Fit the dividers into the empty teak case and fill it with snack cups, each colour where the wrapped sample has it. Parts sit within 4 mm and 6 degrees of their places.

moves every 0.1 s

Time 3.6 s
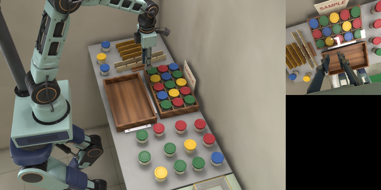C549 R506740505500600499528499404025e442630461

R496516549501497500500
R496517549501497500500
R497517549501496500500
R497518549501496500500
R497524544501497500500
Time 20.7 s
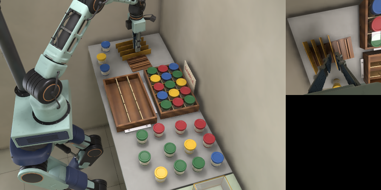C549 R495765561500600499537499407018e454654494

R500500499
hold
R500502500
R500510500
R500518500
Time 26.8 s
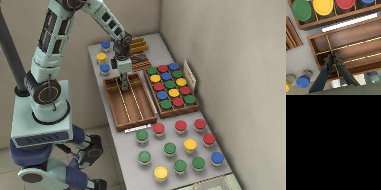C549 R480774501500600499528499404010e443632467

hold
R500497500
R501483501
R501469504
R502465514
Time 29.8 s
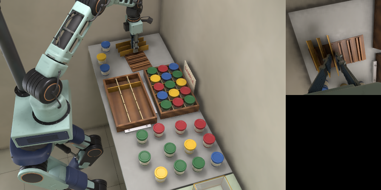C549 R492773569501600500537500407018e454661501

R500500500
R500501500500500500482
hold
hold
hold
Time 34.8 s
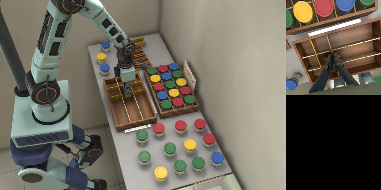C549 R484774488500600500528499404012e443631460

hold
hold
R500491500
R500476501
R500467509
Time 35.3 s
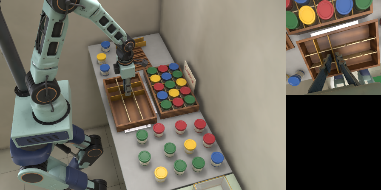C549 R484769488501600500528499404018e440629459

R500468520
R501478533500499500500
R502489544500498500500
R502497550
R501500551500498501500
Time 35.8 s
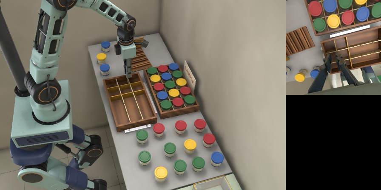C549 R485758510501600499530499405018e438629463

R501501550
R502501551501498500500
R501500551
R501500550501499500500
R501500551501498500500
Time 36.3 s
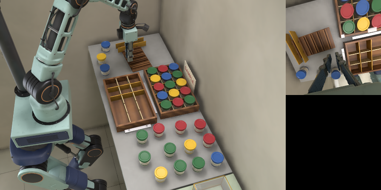C549 R486759535500600499532499405018e445637477

R502501551
R502500550501499499500e510521527
R501500550501498499500e509523527
R501502549
R501505551501498500500
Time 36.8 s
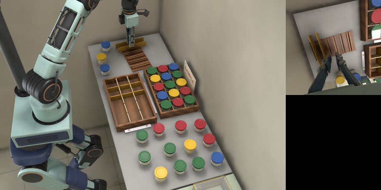C549 R487759566500600499536499407018e450650494

R502510543
R501516528
R501514515
R501507506
hold
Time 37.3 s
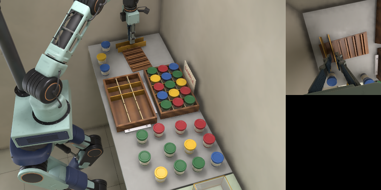C549 R487765577500600500537500407018e452662504

hold
hold
R501510500
R502519499
R502522499
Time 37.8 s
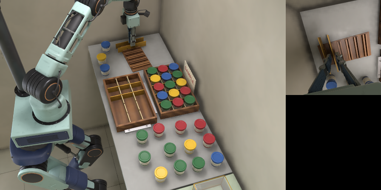C549 R488770577500600500537500407018e453663504

R501517500
R500509500
hold
hold
hold
R500500500500499500482
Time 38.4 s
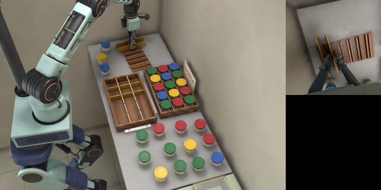C549 R488773577501600500537500407018e453665505

hold
hold
hold
hold
hold
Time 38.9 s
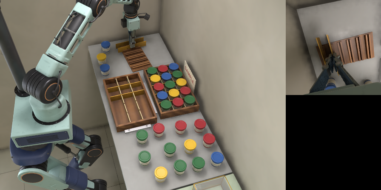C549 R488773577501600500537500407002e453665505

R500497500
R501483500
R501468499
R500465492
R499471482499501501500
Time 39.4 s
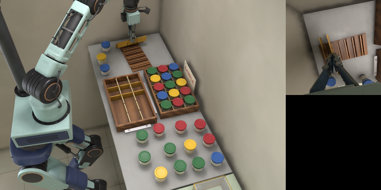C549 R488762575501600500537500407002e452660502

R500484468
R500494455499501501500
R500499450499502501500
R500499448499502501500
R501499448499501502500
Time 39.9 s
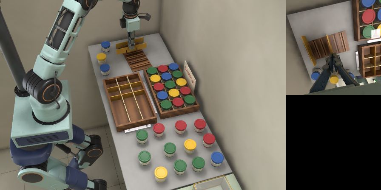C549 R488758552500600500535500406002e449644487

R501500446499501502500
R500500447
R500500448498501501500
R500500449498502501500
R501500448499502502500
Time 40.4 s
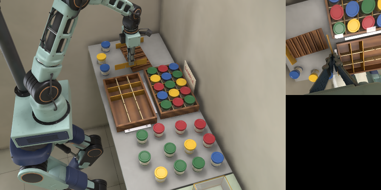C549 R488758523497600499532500405002e445634471

R501500447
R501500448499501501500
R500500449498502501500
R500500447
R501501448499501501500
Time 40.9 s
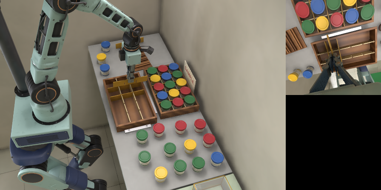C549 R488758497495600499530500405002e439628457

R501502450499502502500
R500506460
R500510472
R500507485
R500502496
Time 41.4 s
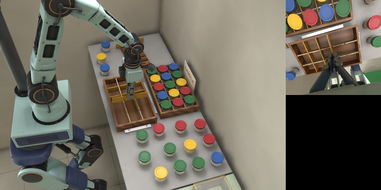C549 R488762474493600498528500404002e438627452

hold
hold
hold
R500500500
R500502500
R500504499500501500500
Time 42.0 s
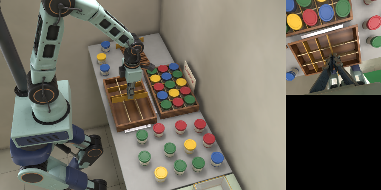C549 R488762474494600498528500404002e438627452

R500506499
R500507500
R500507500
R501505500501500499500
R501504500501500497500
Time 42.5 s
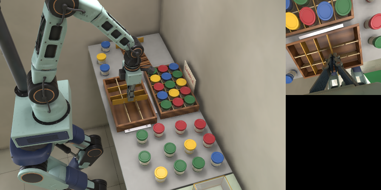C549 R488765474494600498528500404002e441628453

R500504500501500497500
R499506500501500497500
R499509500501500497500
R499512500500500498500
R499514499500500499500
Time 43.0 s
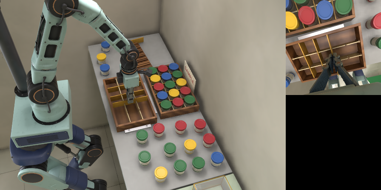C549 R488769474500600500528500404002e441628453

R499512499
R500509499
R500506500
hold
hold
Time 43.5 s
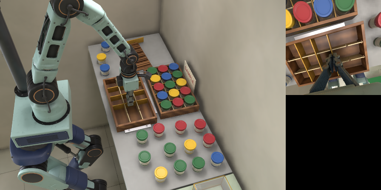C549 R488773474500600500528500404002e444630454

R500503500500500500512
hold
hold
hold
R500489501
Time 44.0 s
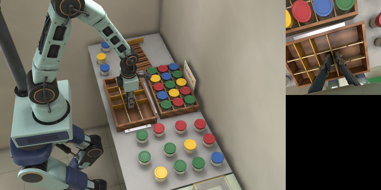C549 R488774474500600500528500404018e445630454

R501473503
R500465511
R499468525500499500500
R499479540
R499491550500499500500
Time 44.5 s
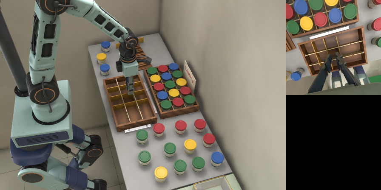C549 R488759485501600500528500404018e434626454

R499499554500498500500
R498501556
R498500555501499500500
R498500555501498500500
R499500555
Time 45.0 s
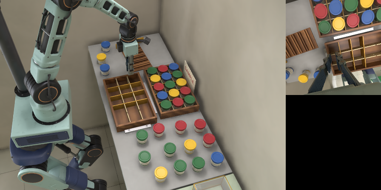C549 R487759512501600500531499405018e441631466

R499500555501499500500
R499500555
R499501554501498500500
R498501555
R498500556501498500500
